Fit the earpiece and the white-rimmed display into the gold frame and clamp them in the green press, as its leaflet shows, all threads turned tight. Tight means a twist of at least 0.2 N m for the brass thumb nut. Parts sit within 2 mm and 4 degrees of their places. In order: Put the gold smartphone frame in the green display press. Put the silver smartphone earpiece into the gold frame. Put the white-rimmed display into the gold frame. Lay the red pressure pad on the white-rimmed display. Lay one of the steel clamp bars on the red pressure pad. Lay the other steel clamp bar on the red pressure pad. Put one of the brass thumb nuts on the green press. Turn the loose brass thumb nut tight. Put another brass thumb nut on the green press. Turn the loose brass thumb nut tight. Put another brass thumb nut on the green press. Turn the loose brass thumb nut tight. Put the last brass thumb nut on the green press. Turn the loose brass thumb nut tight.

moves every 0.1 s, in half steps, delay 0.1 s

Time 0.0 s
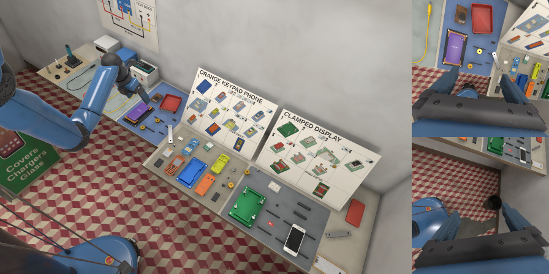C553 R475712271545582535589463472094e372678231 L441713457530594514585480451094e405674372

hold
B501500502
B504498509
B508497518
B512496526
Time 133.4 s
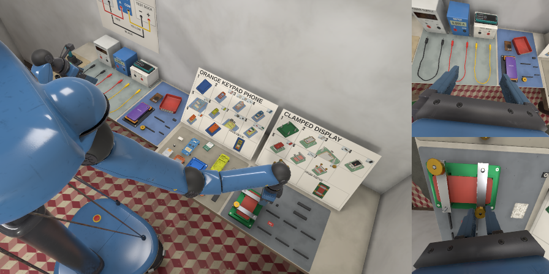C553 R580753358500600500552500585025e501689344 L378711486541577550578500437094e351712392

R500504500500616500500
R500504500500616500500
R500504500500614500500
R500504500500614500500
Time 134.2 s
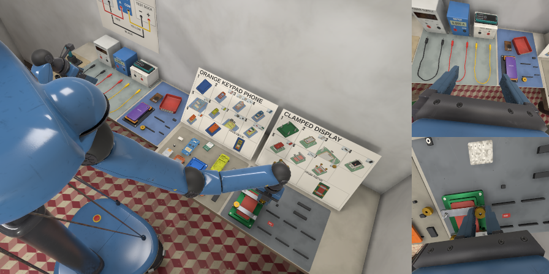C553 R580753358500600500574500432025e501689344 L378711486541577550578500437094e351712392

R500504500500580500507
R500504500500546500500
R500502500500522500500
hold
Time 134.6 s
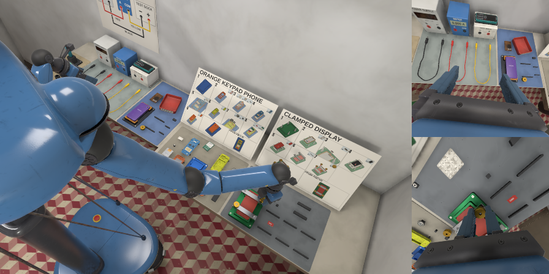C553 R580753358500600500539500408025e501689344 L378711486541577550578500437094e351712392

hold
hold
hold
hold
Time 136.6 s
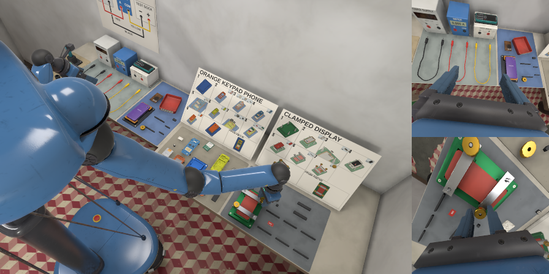C553 R580753358500600500454500589032e501690344 L378711486540577550578500437094e351712392

R500500500500386500500
R500500500500386500500
R500500500500388500500
R500500500500388500500
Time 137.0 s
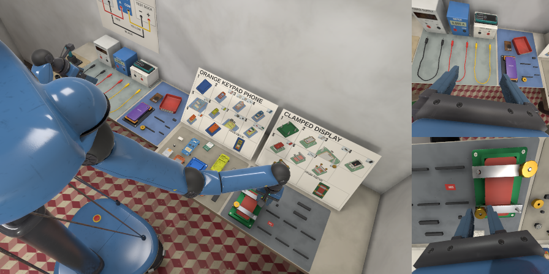C553 R580754358500600500402500521032e501690344 L378711486540577550578500437094e351712392

R500500500500388500500
R498500500500386500500
R498500498500386500500
R500500498500388500500
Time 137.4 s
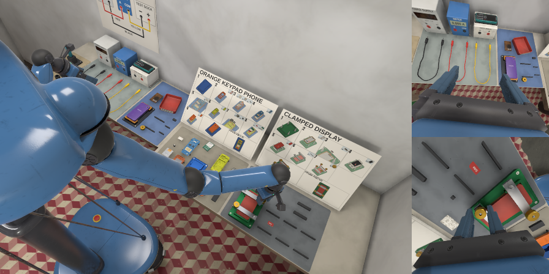C553 R580754358500600500421500438032e501690344 L378711486540577550578500437094e351712392

R500498500500388500500
R500498500500392498480
R500500500500420498500
R500500500500454500500
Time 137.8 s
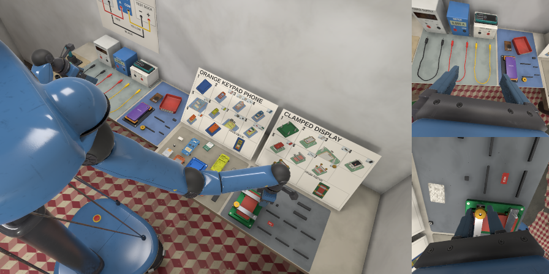C553 R580754358500600500486500401032e501690344 L378711486540577550578500437094e351712392

R500498500500480500500
R500500500500494500500
hold
hold
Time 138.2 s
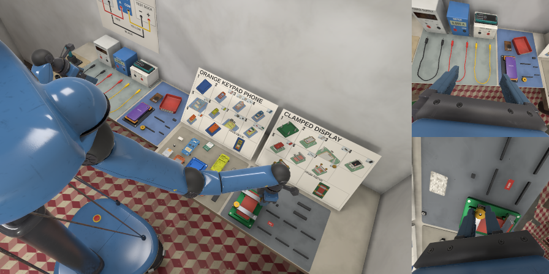C553 R580754358500600500495500400025e501690344 L378711486540577550578500437094e351712392

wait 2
R500500500500548500500
R500500500500598500500
R500500500500612500500
R500500500500612500500
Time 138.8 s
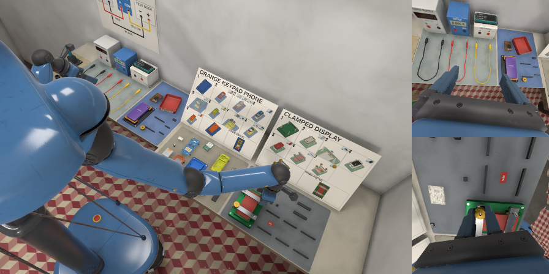C553 R580754358500600500450500414025e501690344 L378711486540577550578500437094e351712392

R500500500500614500500
R500500500500614500500
R500500500500612500500
R500500500500612500500
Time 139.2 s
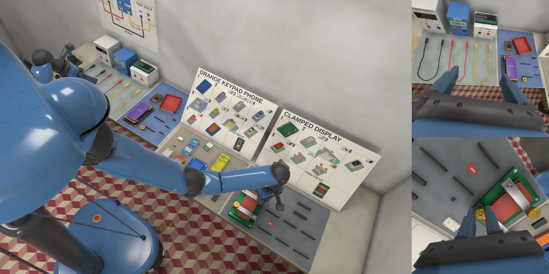C553 R580754358500600500401500483025e501690344 L378711486540577550578500437094e351712392

R500500500500614500500
R500500500500614500500
R500500500500614500500
R500500500500612500500
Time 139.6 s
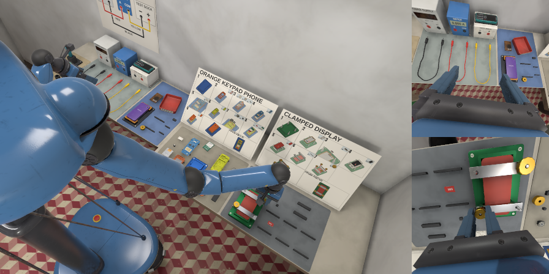C553 R580754358500600500424500565025e501690344 L378711486540577550578500437094e351712392

R500500500500612500500
R500500500500614500500
R500500500500614500500
R500500500500614500500
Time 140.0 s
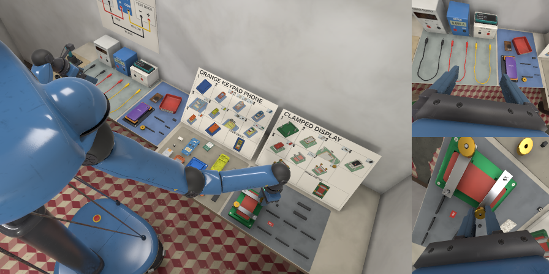C553 R580754358500600500501500600025e501689344 L378711486540577550578500437094e351712392

R500500500500614498500
R500500500500612498500
R500500500500612500500
R500500500500614500500
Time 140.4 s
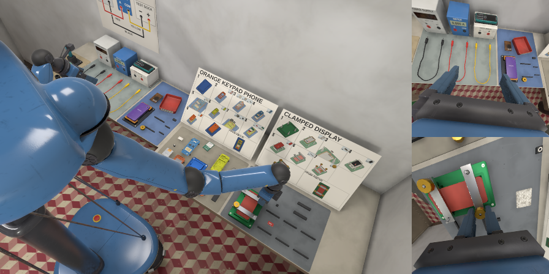C553 R580754358500600500578500563025e501689344 L378711486540577550578500437094e351712392

R500500500500614500500
R500500500500614500500
R500500500500614500500
R500500500500612500500
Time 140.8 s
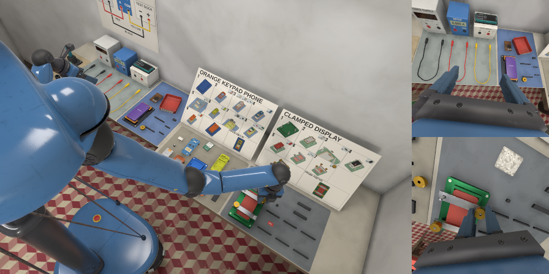C553 R580754358499600500598500480025e502689344 L378711486540577550578500437094e351712392

R500500500500612500500
R500500500500608500510
R500500500500580500507
R500500500500546498500
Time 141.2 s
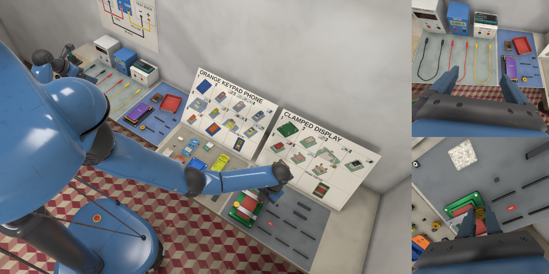C553 R580754358499600500552501415025e501689344 L378711486540577550578500437094e351712392

R500500500500522500500
hold
hold
hold
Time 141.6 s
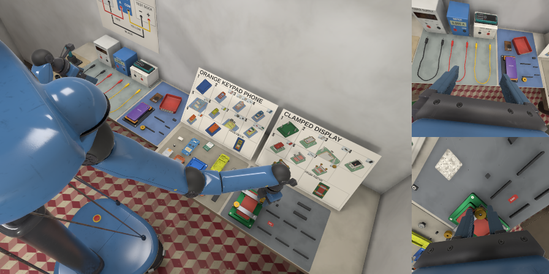C553 R580754358500600500539501408032e501689344 L378711486540577550578500437094e351712392

hold
hold
R498500500500452500500
R500500500500402500500
R500500500500388500500
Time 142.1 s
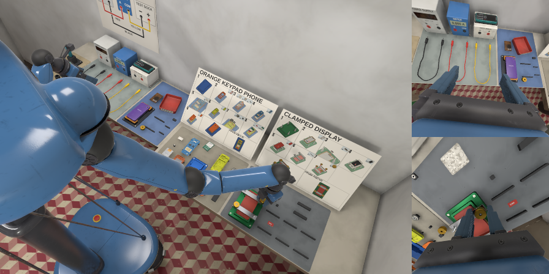C553 R580754358499600500570501429032e501689344 L378711486540577550578500437094e351712392

R500498500500388500500
R500498500500386500500
R500500500500386500500
R500500500500388500500
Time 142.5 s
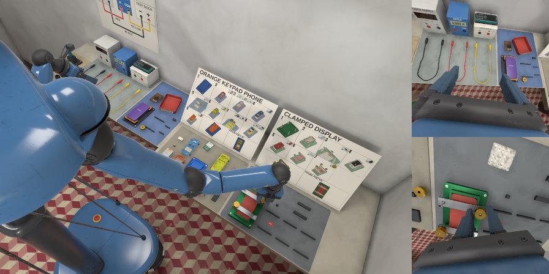C553 R580754358500600500600500508032e501689344 L378711486540577550578500437094e351712392

R498500500500388500500
R500500500500386500500
R500500498500386500500
R500498498500388500500
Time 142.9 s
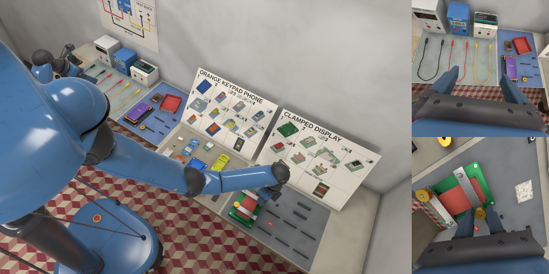C553 R580754358500600500558500582032e501690344 L378711486540577550578500437094e351712392

R500498500500388502500
R500498500500386502500
R500500500500386500500
R498500500500388500500
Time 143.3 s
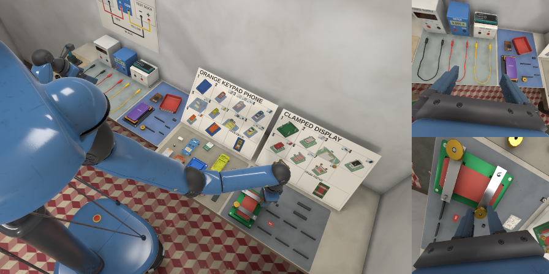C553 R580754358500600500474500597032e501689344 L378711486540577550578500437094e351712392

R500500500500388500500
R500500500500386500500
R500500500500386500500
R500500500500388500500
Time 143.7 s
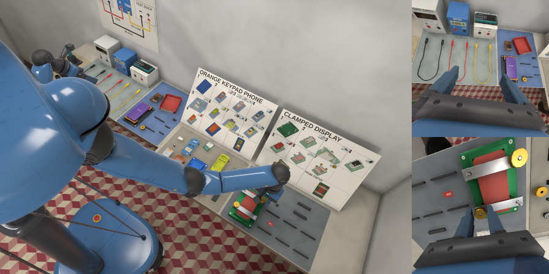C553 R580754358500600500409500542032e501690344 L378711486540577550578500437094e351712392

R500498500500388500500
R500498500500386500500
R500500500500386500500
R500500500500388500500
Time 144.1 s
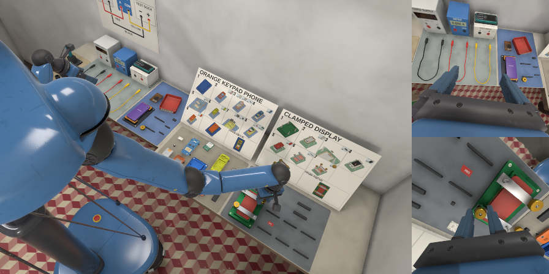C553 R580754358500600500410500457032e501689344 L378711486540577550578500437094e351712392

R500500500500388500500
R500500500500386500500
R498498500500392500480
R498498500500422500500
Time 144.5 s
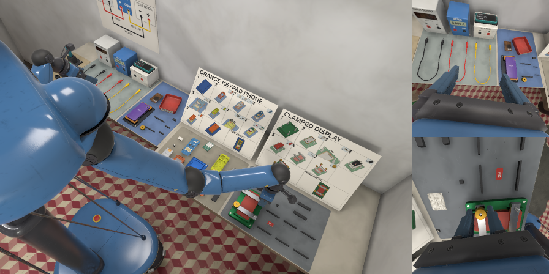C553 R580754358500600500474500403032e501689344 L378711486540577550578500437094e351712392

R500500500500454500500
R500500498500478500500
hold
hold
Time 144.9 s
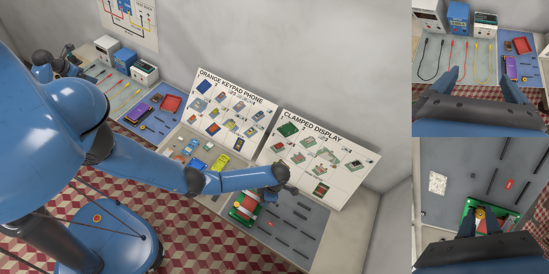C553 R580754358500600500495500400025e501690344 L378711486540577550578500437094e351712392

hold
hold
R500500500500550500500
R500500500500598500500
R500500500500612500500
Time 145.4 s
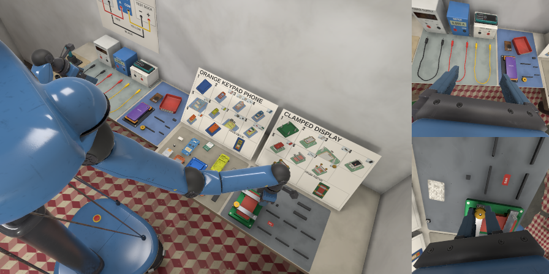C553 R580754358500600500459500409025e501690344 L378711486540577550578500437094e351712392

R500500500500612500500
R500500500500612498500
R500500500500614498500
R500500500500614500500
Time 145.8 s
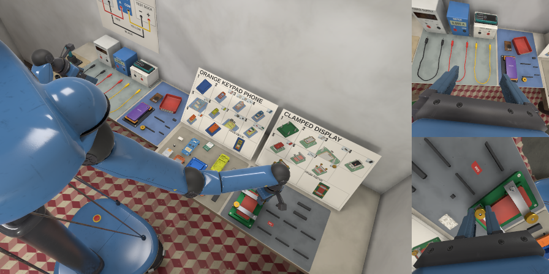C553 R580754358500600500404500473025e501690344 L378711486540577550578500437094e351712392

R500500500500614500500
R500500498500614500500
R500500498500612500500
R500500498500612500500
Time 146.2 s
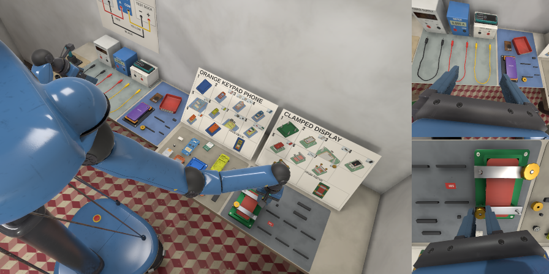C553 R580754358500600500417500556025e501689344 L378711487540577550578500437094e351712392

R500500500500614500500
R498500500500614500500
R498500500500614498500
R498500500500612500500
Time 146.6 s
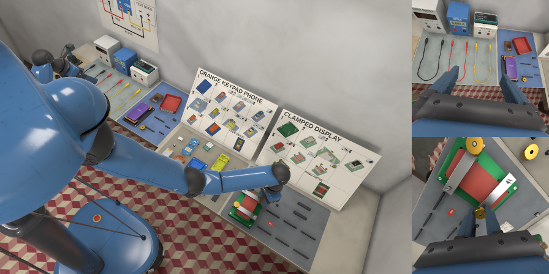C553 R580754358500600500491500600025e501690344 L378711486540577550578500437094e351712392

R498500500500612500500
R498500500500614500500
R498500500500614500500
R498500500500614500500
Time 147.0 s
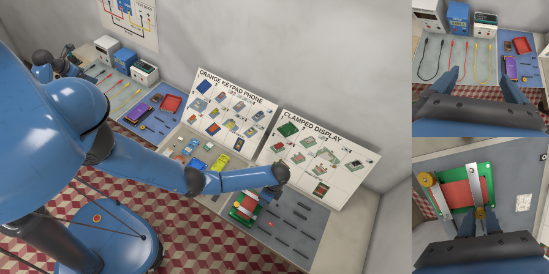C553 R580754358500600500571500571025e501690344 L378711486540577550578500437094e351712392

R498500500500612500500
R498500500500612500500
R500500500500614500500
R500500500500614500500
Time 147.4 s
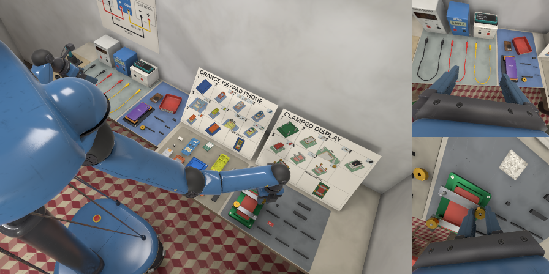C553 R580754358500600500600500491025e501689344 L378711486540577550578500437094e351712392

R500500500500612500500
R500500500500612500500
R500500500500608500510
R500500500500580500507
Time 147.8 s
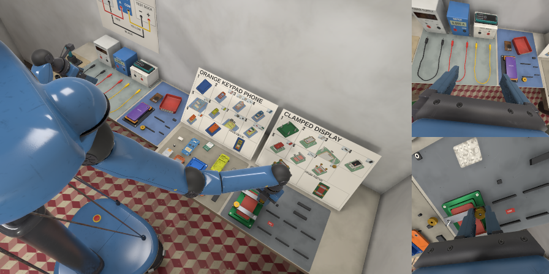C553 R580754358499600500558500419025e501689344 L378711486540577550578500437094e351712392

R500500500500546500500
R500500500500522500500
hold
R500498500
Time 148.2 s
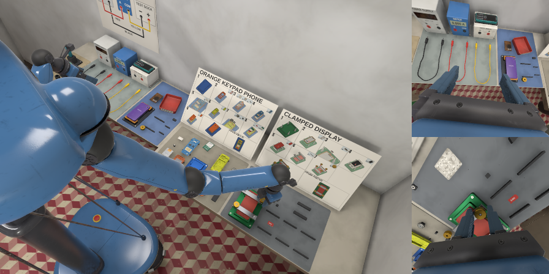C553 R580754358500600500539500408032e501689344 L378711486540577550578500437094e351712392

hold
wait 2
R500500500500450500500
R500500500500402500500
R500500500500388500500
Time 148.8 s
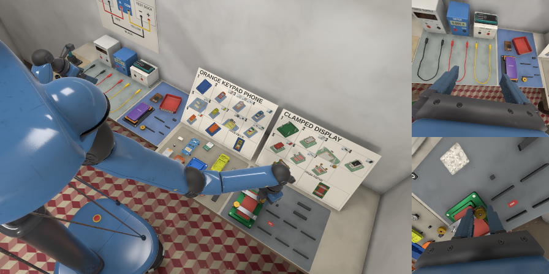C553 R580754358499600500570500428032e501689344 L378711486540577550578500437094e351712392

R500498500500388500500
R500498500500388500500
R500500500500386500500
R498500500500386500500
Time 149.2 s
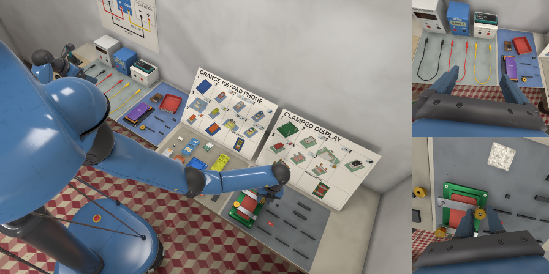C553 R580754358500600500600500508032e501689344 L378711486540577550578500437094e351712392

R498500500500388500500
R500500500500388500500
R500500500500386500500
R500498500500386502500
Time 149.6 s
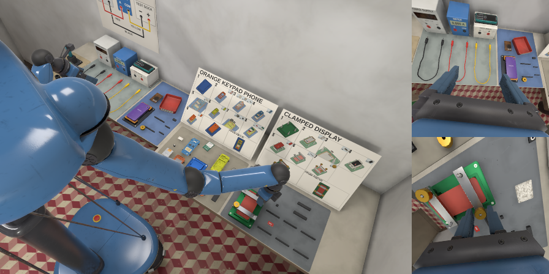C553 R580754358500600500558500582032e501690344 L378711486540577550578500437094e351712392

R500498500500388502500
R500500500500388500500
R500500498500388500500
R500500500500386500500
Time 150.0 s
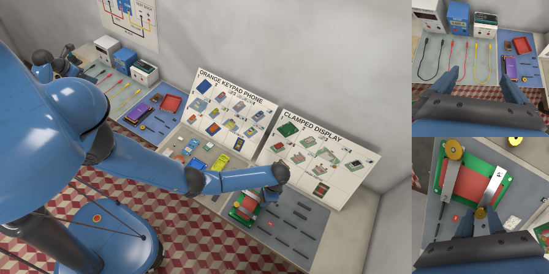C553 R580754358500600500474500597032e501690344 L378711486540577550578500437094e351712392

R500500500500386500500
R500500500500386500500
R500498500500388500500
R500498500500388500500
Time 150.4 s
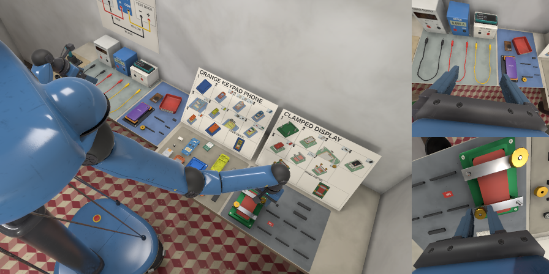C553 R580754358500600500409500542032e501690344 L378711486540577550578500437094e351712392

R500500500500386500500
R500500500500386500500
R500500500500388500500
R500500500500388500500
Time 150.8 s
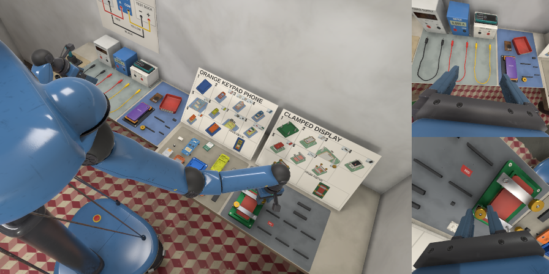C553 R580754358500600500410500457032e501689344 L378711486540577550578500437094e351712392

R500498500500386500500
R500498500500386500500
R498500498500392500480
R498500498500422500500
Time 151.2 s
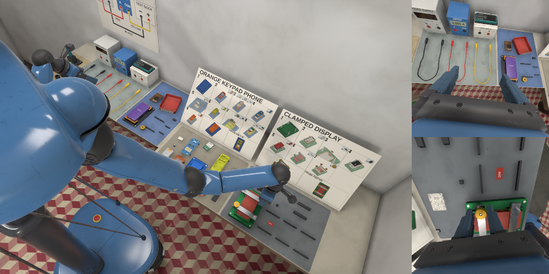C553 R580754358500600500474500403032e501689344 L378711486540577550578500437094e351712392

R500500500500454500500
R500498500500478500500
hold
hold
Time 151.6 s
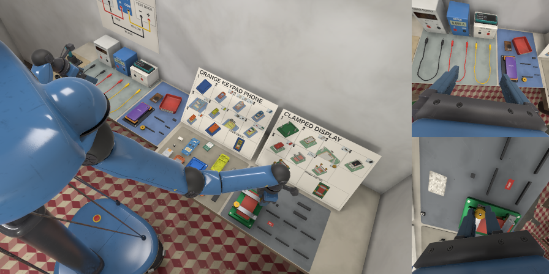C553 R580754358500600500495500400025e501690344 L378711486540577550578500437094e351712392

hold
hold
R500500500500548500500
R500500500500598500500
R500500500500612500500
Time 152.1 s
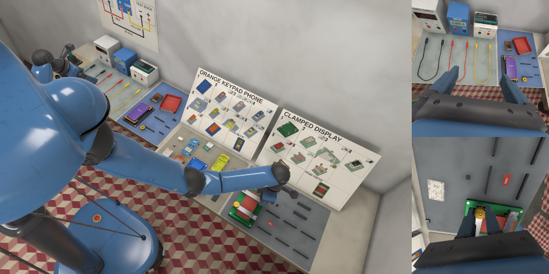C553 R580754358500600500459500409025e501689344 L378711486540577550578500437094e351712392

R500500500500612498500
R500500500500612498500
R500500500500614500500
R500500500500614500500
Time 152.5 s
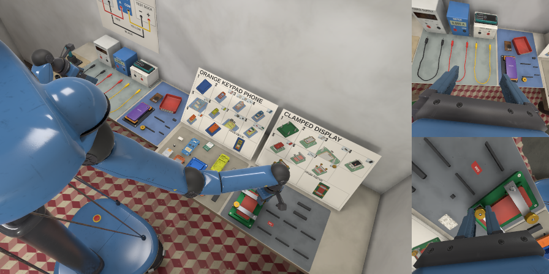C553 R580754358500600500404500473025e501690344 L378711487540577550578500437094e351712392

R500500500500614500500
R500500498500614500500
R500498498500612500500
R500498498500612500500
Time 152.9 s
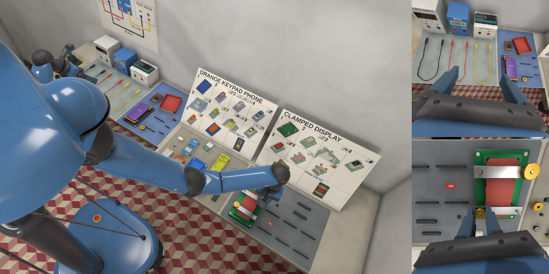C553 R580754358500600500417500556025e501689344 L378711487540577550578500437094e351712392

R500500500500614498500
R498500500500614498500
R498500500500612500500
R498500500500612500500
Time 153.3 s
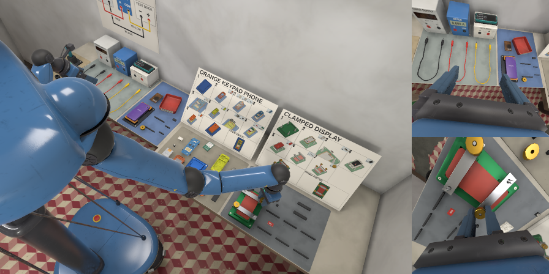C553 R580754358500600500491500600025e501690344 L378711486540577550578500437094e351712392

R498500500500614500500
R498500500500614500500
R498500500500612500500
R498500500500612500500
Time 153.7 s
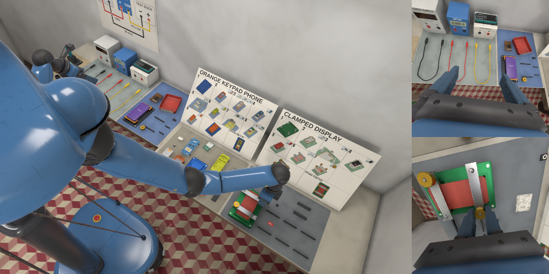C553 R580754358500600500571500571025e501689344 L378711486540577550578500437094e351712392

R498500500500614500500
R498500500500614500500
R498500500500614500500
R500500500500612500500
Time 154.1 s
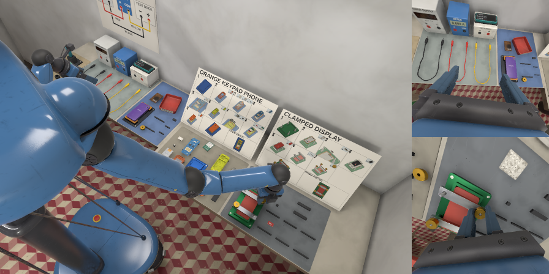C553 R580754358500600500600500491025e501689344 L378711486540577550578500437094e351712392

R500500500500612500500
R500500500500614500500
R500500500500608500510
R500498500500580500507
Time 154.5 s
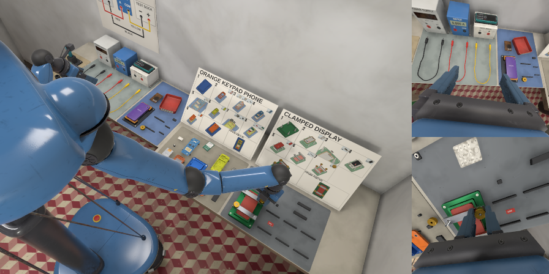C553 R580754358499600500558500419025e501689344 L378711486540577550578500437094e351712392

R500498500500546498500
R500498500500522498500
R500500500500506500500
hold
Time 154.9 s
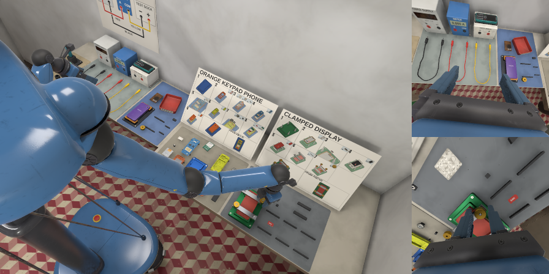C553 R580754358500600500539500408032e501690344 L378711486540577550578500437094e351712392

hold
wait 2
R500498500500452500500
R498498500500402500500
R498500500500388500500
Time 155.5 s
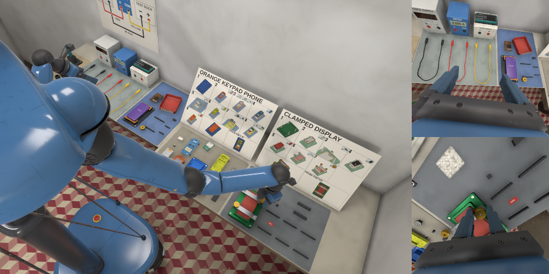C553 R580754358500600500562500421032e501690344 L378711486540577550578500437094e351712392

R500500500500388500500
R500500500500386500500
R500500500500386500500
R500500500500388500500
